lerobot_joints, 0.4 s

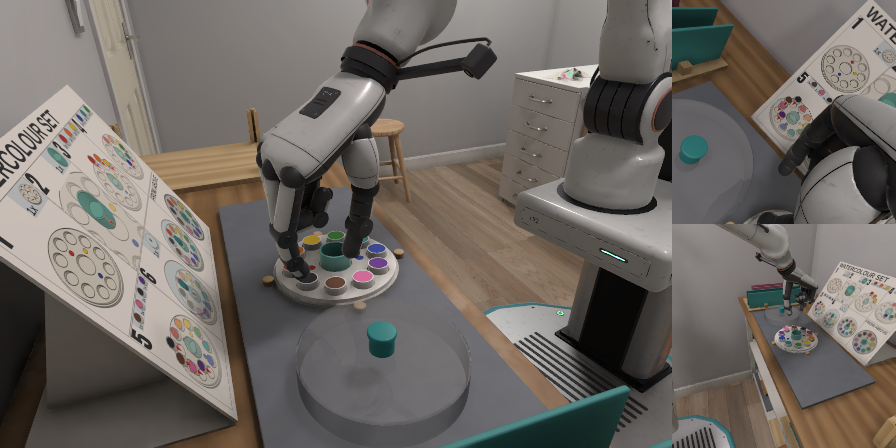R joints -3 14 101 -5 32 -13, 704 56 102, 0 0 -100, 100 9 0, 27, tips 21 32 176, 22 101 178, 9 60 103, -14 58 89, -30 54 81. Torso joints 380. Camera 895 442 367, -42 -78 -47, -87 49 -4
{"j1.pos": -2.6, "j2.pos": 14.2, "j3.pos": 101.0, "j4.pos": -5.1, "j5.pos": 32.2, "j6.pos": -12.9, "grip.pos": 20, "thumb_x.pos": 21.0, "thumb_y.pos": 32.3, "thumb_z.pos": 176.5, "index_x.pos": 21.6, "index_y.pos": 100.8, "index_z.pos": 177.9, "middle_x.pos": 9.1, "middle_y.pos": 60.4, "middle_z.pos": 102.8, "ring_x.pos": -14.3, "ring_y.pos": 57.5, "ring_z.pos": 88.7, "little_x.pos": -30.4, "little_y.pos": 54.4, "little_z.pos": 81.2, "t1.pos": 379.5}

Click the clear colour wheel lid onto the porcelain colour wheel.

{"j1.pos": -11.2, "j2.pos": 15.4, "j3.pos": 98.2, "j4.pos": -12.5, "j5.pos": 34.2, "j6.pos": -3.2, "grip.pos": 20, "thumb_x.pos": 21.2, "thumb_y.pos": 32.0, "thumb_z.pos": 176.5, "index_x.pos": 21.3, "index_y.pos": 99.7, "index_z.pos": 177.8, "middle_x.pos": 9.1, "middle_y.pos": 61.9, "middle_z.pos": 105.8, "ring_x.pos": -14.3, "ring_y.pos": 57.6, "ring_z.pos": 93.5, "little_x.pos": -29.3, "little_y.pos": 55.0, "little_z.pos": 83.8, "t1.pos": 379.4}
